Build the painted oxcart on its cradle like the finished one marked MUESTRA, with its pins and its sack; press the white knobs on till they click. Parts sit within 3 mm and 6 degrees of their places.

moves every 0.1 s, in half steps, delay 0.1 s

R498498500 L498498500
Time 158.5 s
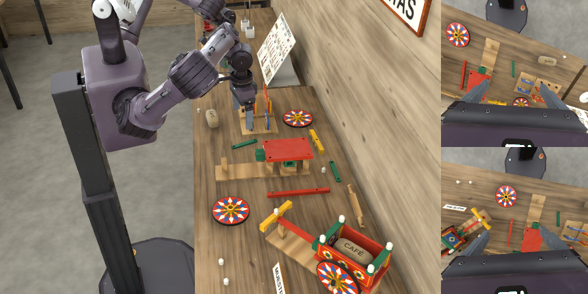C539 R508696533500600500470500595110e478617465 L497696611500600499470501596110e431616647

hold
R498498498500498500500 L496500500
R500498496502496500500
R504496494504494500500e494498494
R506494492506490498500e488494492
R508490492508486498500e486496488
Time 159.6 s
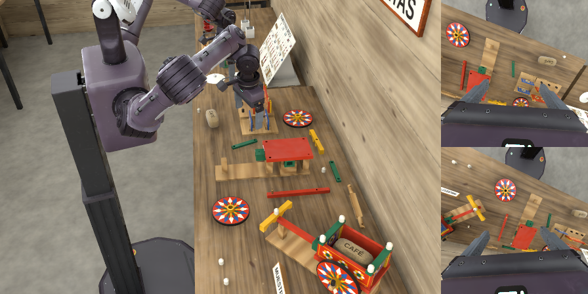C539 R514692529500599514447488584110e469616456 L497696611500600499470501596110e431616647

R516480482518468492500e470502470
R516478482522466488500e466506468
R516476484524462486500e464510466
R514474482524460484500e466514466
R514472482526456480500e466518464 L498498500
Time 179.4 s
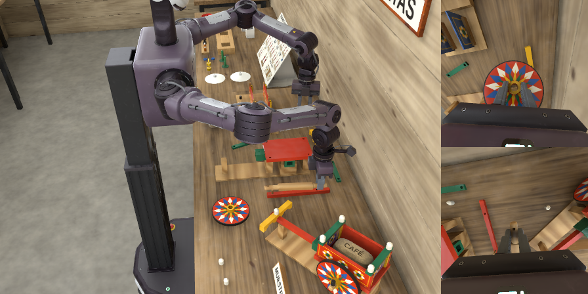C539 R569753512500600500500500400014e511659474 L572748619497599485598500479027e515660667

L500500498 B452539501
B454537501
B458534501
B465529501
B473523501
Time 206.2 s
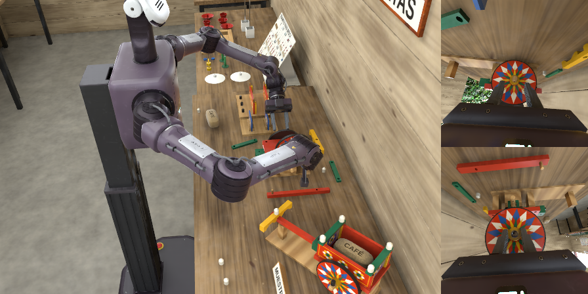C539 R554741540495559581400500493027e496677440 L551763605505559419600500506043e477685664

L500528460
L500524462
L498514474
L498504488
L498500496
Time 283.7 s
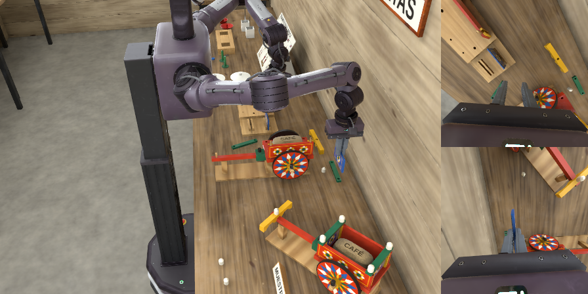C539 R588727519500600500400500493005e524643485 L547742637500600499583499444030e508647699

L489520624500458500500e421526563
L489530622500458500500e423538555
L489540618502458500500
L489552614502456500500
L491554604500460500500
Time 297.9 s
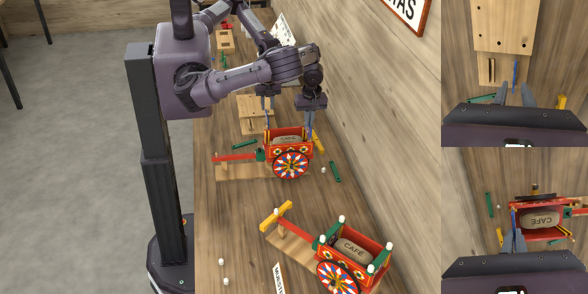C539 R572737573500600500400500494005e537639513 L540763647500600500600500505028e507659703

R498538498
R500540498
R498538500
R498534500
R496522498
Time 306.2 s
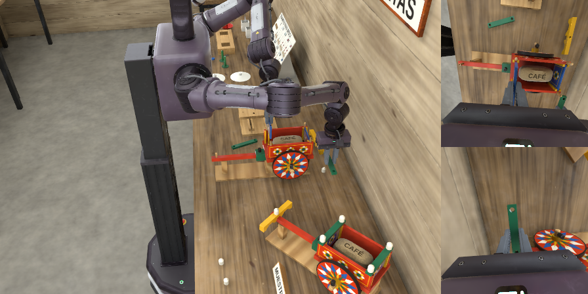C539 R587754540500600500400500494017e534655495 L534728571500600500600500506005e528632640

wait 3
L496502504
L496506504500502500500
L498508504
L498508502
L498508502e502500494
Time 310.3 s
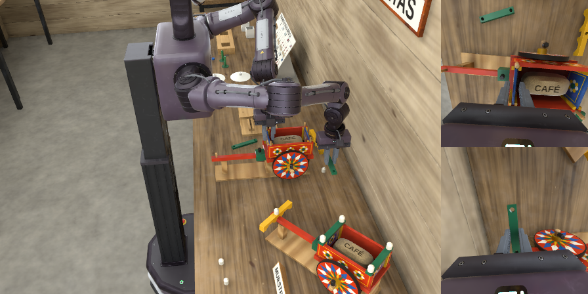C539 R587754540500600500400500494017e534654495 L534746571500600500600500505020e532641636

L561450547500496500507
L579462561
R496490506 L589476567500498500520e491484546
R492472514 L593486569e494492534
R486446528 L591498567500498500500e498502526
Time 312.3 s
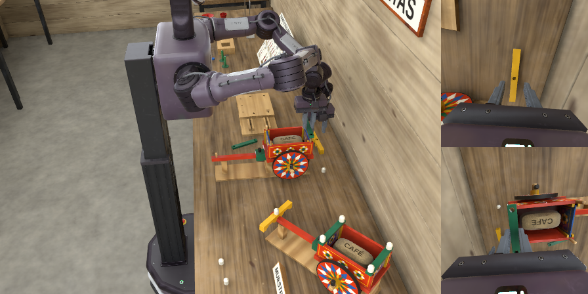C539 R571738574500600500400500494017e538644511 L590773612500600500599500513040e537666650

hold
hold
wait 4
R498502502
R498506502
R498508502
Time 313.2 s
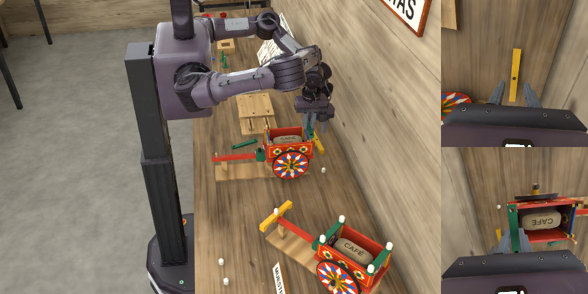C539 R572738574500600500400500494017e538644512 L590773612500600500599500513040e537666650

R498508502
R498508502
R496508500
R496510500
R498510500
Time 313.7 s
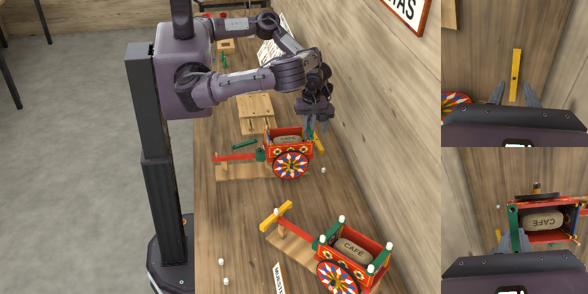C539 R572741574500600500400500494017e539646512 L590773612500600500599500513040e537666650

R498508500
R498508500
R498508500
R498508500
R498508500
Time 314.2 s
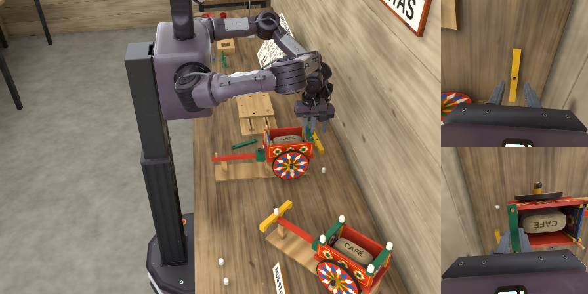C539 R572743574500600500400500494017e539647512 L590773612500600500599500513040e537666650

hold
hold
hold
L496518502
L496538504500502500500
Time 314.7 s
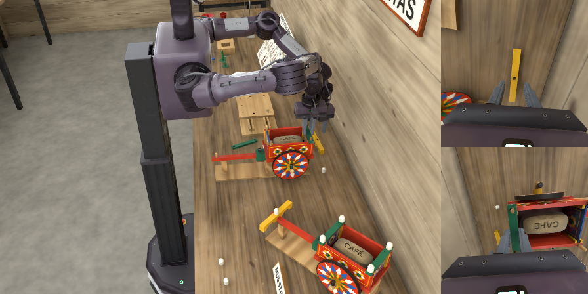C539 R572744574500600500400500494017e539648512 L590775612500600500599500513040e537667650

L496546504e500550488
L498542502e496544488
L496530502
R496498500498500500515 L498512500500500500460
hold
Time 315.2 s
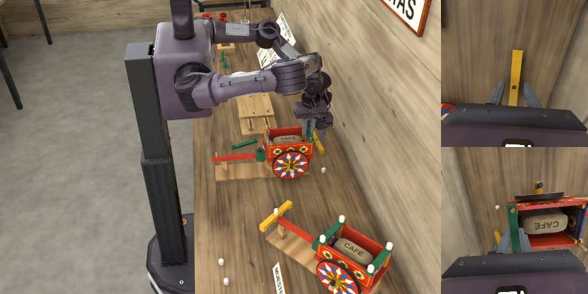C539 R572744574500600500400500494017e539648512 L590784612500600500599500513040e537675648

hold
hold
hold
hold
hold
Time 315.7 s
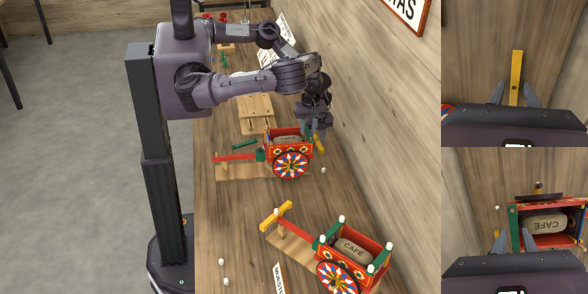C539 R572744574500600499400500494032e540647513 L590784612500600500599500513034e537675648

hold
hold
hold
R498496500 L496496500
R498478500 L492480502
R496458494500500498503 L486462508
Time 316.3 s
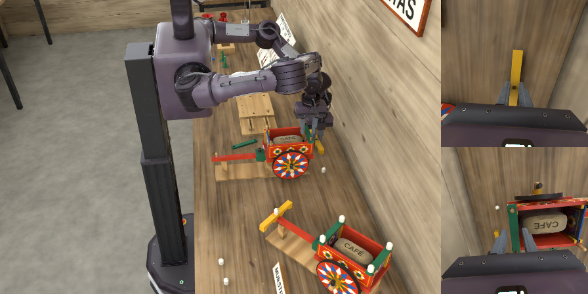C539 R572744574500600499400500494032e540647513 L590784612500600500599500513017e537675648

R488456464 L460446524500502500500
R479470430e473482438 L434434539500504500500
R475496408e467496424 L421428545498506500500
R475522404500500500503e467512426 L419428547500506502500
R481536426e477520446 L423432543500506502500
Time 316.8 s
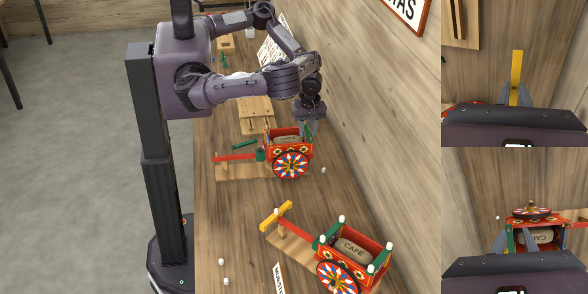C539 R568738558501600500400501494035e533643499 L576768621501600499600499509017e533662667

R488536458e492520476 L432438541500506502500
R496526482e500514492 L448452533
R498512494e502506500 L464468524500502502500
L478482514
L488492506
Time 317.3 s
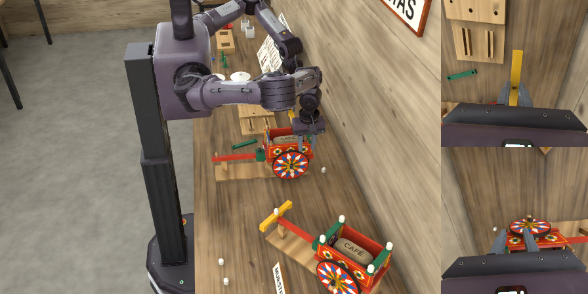C539 R566745549500600500400500494035e530647491 L562754629500600499600500505017e524653683

hold
hold
L498498500
hold
hold
B495498500
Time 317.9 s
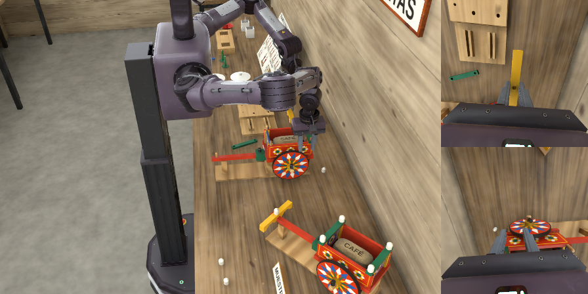C539 R566745549500600499400500494035e530647491 L561754629500600499600500505017e523652684

B485493500
B474488500
B464485500
B456481500
B449478500
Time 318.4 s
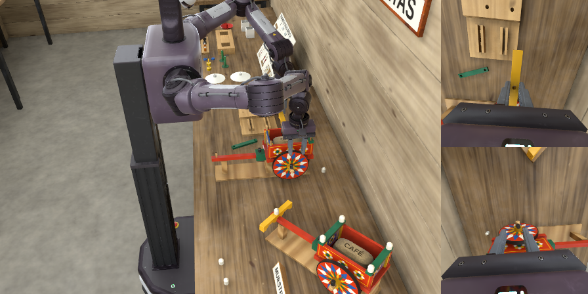C539 R554745543500600499400500494035e519647485 L549754623500600499600500505017e513652680

B444476500
B442475499
B441474499
B442475500
B445476500
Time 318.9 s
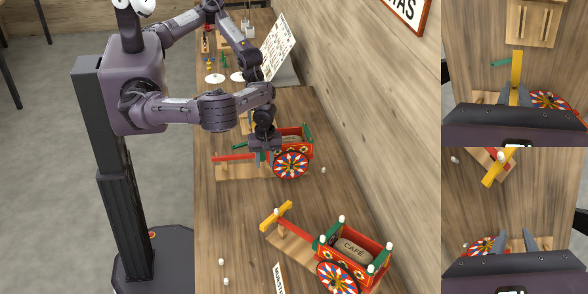C539 R523744527501600499400500494035e490647470 L518754607500600499600500505017e484652664

B450478500
B456481500
B464485500
B474489500
B484493500
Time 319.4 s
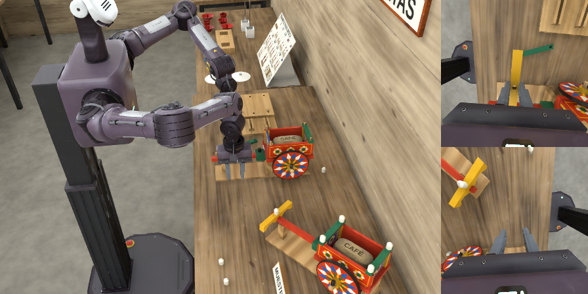C539 R499744514501600500400501494035e464647458 L494754595500600500600500505017e458652651

hold
hold
R500500500 L500498500 B500500500
R494506482500494500500 L490484490
R485514454500488500500 L478466470
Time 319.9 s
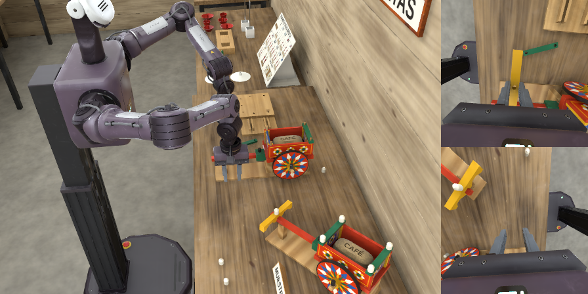C539 R498745513500600499400500493035e460647456 L493754594499600499600501505017e454652648

R481528422500480498500 L467458440
R485540398500472498500 L461466416
R485546388502470500500e449536437 L461496406
R485548388500470502500e443548435 L463526414
R485548388500470500500e441550443 L473538442
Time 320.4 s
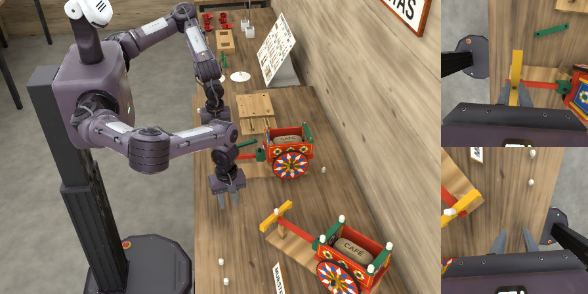C539 R494755488500600500404501471035e450652441 L484748574500600500600500505017e459650640

R483546390500468500500e441546451 L484534472
R481544392498468500500e442546459 L492522494
R481544392498470500500e448536469 L496512502
R483544392498470498500e454526477
R487540398500470498500e464522482
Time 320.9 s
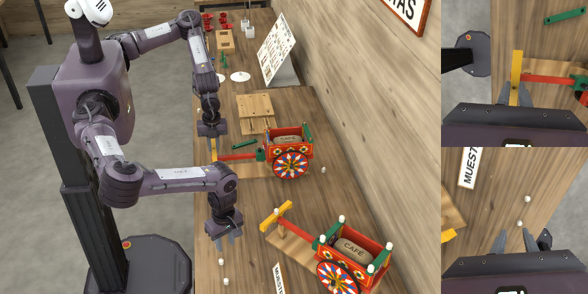C539 R490768457500600500417500445035e433665428 L481755568500600499600500505017e463655632

R489532418500476500500e480516492
R491522444500484500500
R494510472498492500500
R496502490498496498500
hold
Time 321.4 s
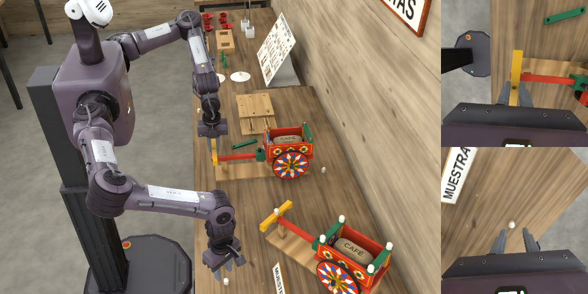C539 R488775440500600500427500431035e425668425 L481755568500600499600500505017e463655633

R496498502500500500500
R498498502
hold
hold
R498498502
R498498504
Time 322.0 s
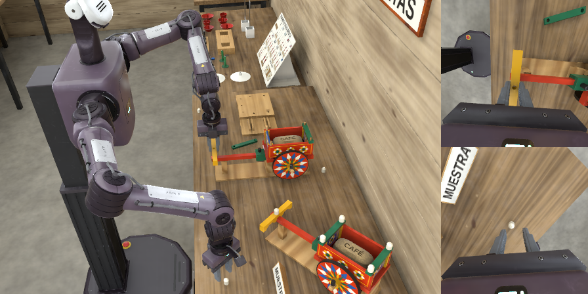C539 R488776440500600500427500431035e425668425 L481755568500600499600500505017e463655632

hold
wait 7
L498500502
L500502504
L502506504
L504506504502500500500
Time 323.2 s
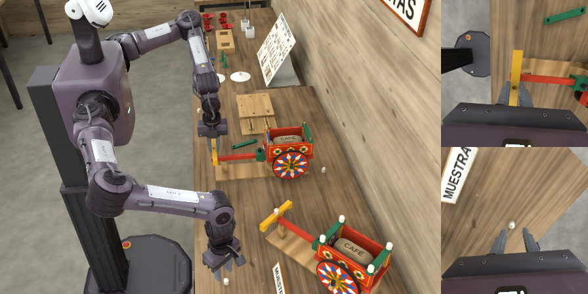C539 R488776440500600500427500431035e425668425 L481756568500600499600500505017e463655632

L504506504
L502506504
L502508504
L500508502
L498510502
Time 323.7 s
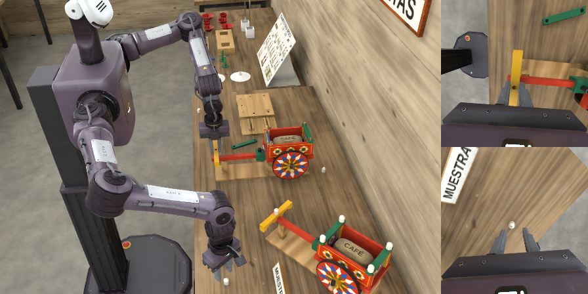C539 R488776440500600500427500431035e425668425 L483758568500600500600500505017e463657632

L498510502
L498510502
L498510502
L496510502
L496510502e502498494
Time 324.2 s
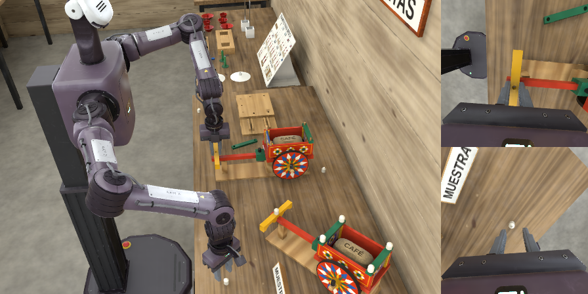C539 R488776440500600500427500431035e425668425 L483761568500600501600500505017e464658631

L498510502e502498494
L498508500e502504496
L498508502
L498504502
hold
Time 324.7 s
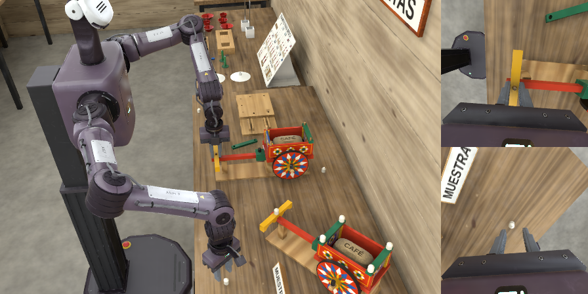C539 R488776440500600500427500432035e425669424 L483764568500600500600500505017e464659630

hold
L498498502500500498515
hold
hold
hold
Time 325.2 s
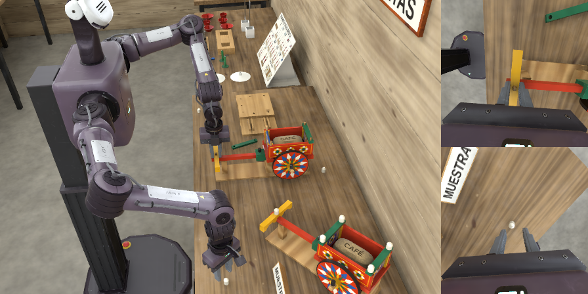C539 R488776440500600500427500431035e425669424 L483764568500600501600499505026e464659630

hold
hold
hold
L498486502
L498466502500502500500
L512450524500516500500
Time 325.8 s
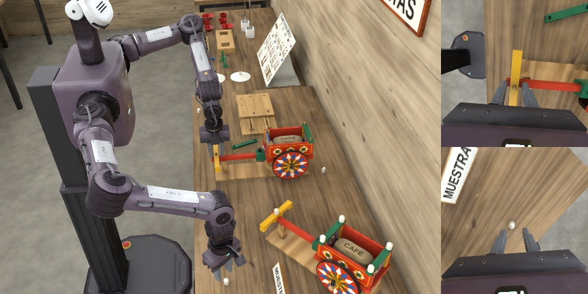C539 R488776440500600500427500431035e425669424 L483762568500600501600499505032e464658630

L529444556500536502508
L545454581500550502500
L555470595500558500500
L557488601500562500500e476474536
L559504601500562500500
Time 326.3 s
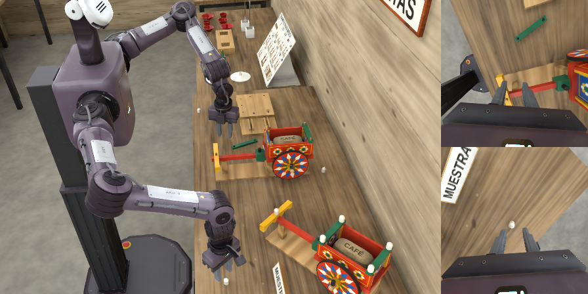C539 R488775441500600500427500431035e425669425 L496751590500600500591500459040e456648643

L555528593500562500500e492518524
L547556583500562500500e502550520
L539578568500562500500e510562508
L531588554500558498500e512564500
R498498502 L520578538500548498500e512554492
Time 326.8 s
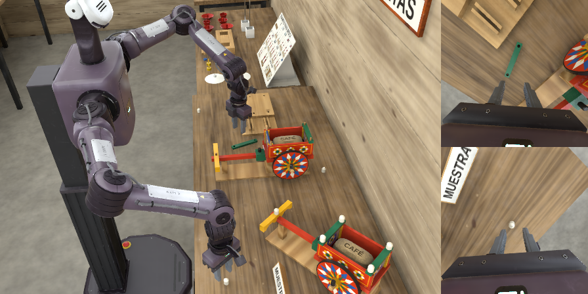C539 R488776440500600500427500431035e425669425 L508765609499600500559500419040e455655648

L512556526500534498500e510538490
L506530512500520498500e506528494
L502514506500510498500e502522498
Re508500502
L498500502
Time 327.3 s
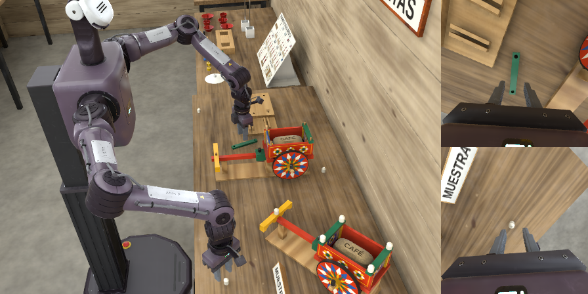C539 R488776440500600500427500432035e425669424 L511776614500600500538500408040e457665647

L498500502500500500500
hold
hold
R502510504 L502512502
R508530506 L508532506
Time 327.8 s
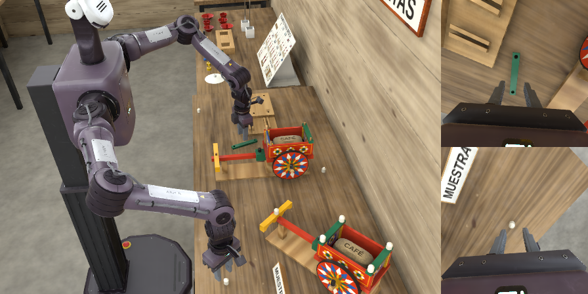C539 R488777441500600500427500431035e426669425 L511777614500600500538500408040e457666647

R508544506 L508544508
R506546504 L504546506
R500532502 L500534504
R496514502500500500465 L498518502500500500460
R496502502
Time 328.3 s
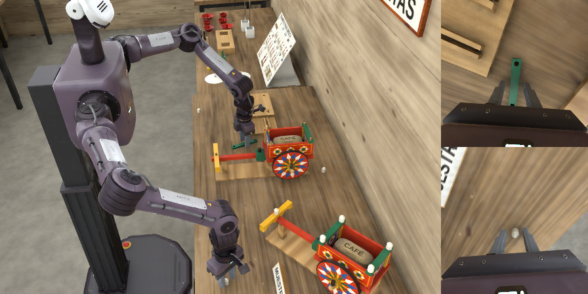C539 R490786441500600500427500431035e432671427 L513787616500600500538500408040e459672644

hold
hold
hold
hold
hold
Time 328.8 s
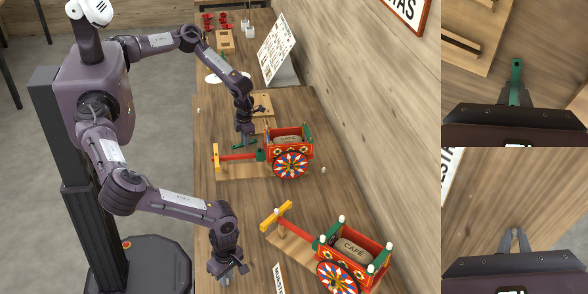C539 R490787441500600500427500431015e432671427 L513787615500600500538500408017e459672643

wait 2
R498486508 L498484502
R496468518 L498464500498496500500
R495458554500502498500 L502432492498480500500
R493458594500506500500 L504404482500462500500
R493460616500506500500 L508388478500452500500
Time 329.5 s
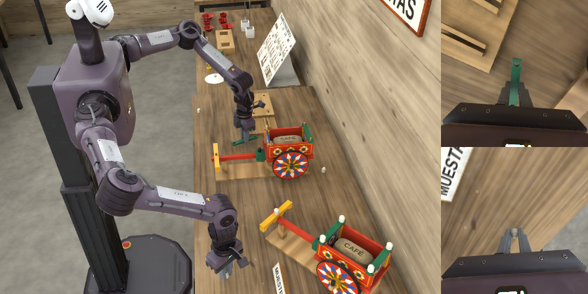C539 R490781447500600500427501432015e430670427 L513779614500600499544499410017e458668645

R493462622500506500500e548490523 L510388476500450500500
R493462624500506500500e558488529 L514388470500450502500
R493460622500506500500e562490537 L516388466500448502500e510448468
R491462620500506502500e564492543 L521398452500448502500e515440450
R491460620500506502500e569492553 L527410436500450500500e521442428
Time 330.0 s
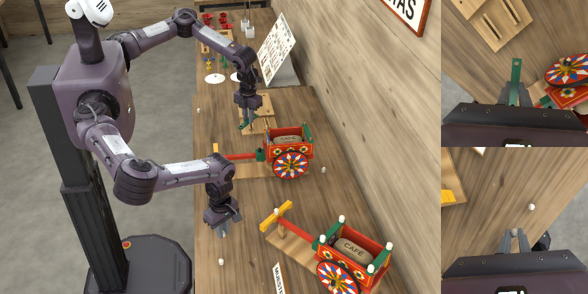C539 R488770483501600500422500437015e445667435 L518746605500600499583500445017e458652642

R491462620500506500500e569490561 L535440418502450500500e529462404
R493462620500506500500e569490569 L545470405502448500500e535492384
R495460620502506500500e567490577 L547492399500450500500e531508372
R493460620502506500500e563474587 L547498401500452498500
R491460620500506500500e559448601 L535504424500464498500
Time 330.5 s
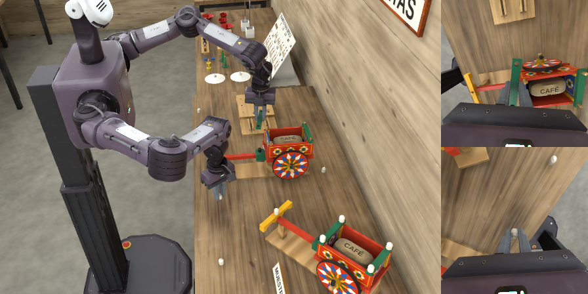C539 R486759516500600500419500442015e463663454 L530735581499600500599501490017e466649611

R491462618500506500500e551456609 L517512452498478498500
R493468600500506500500e535466592 L506512480498488498500
R493476576e519466568 L500508498
R495486544 L496506502
R498492520
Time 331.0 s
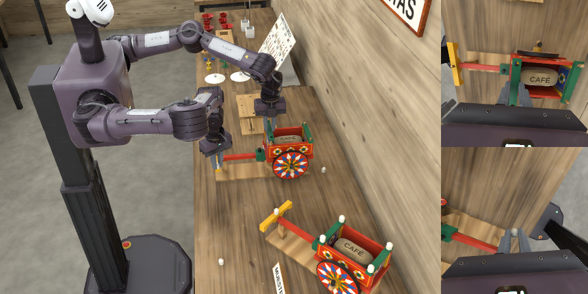C539 R485752540500600500416500445015e471653474 L535737571500600500600500506017e466653602

R498496504
hold
R498498500500502500500
hold
hold
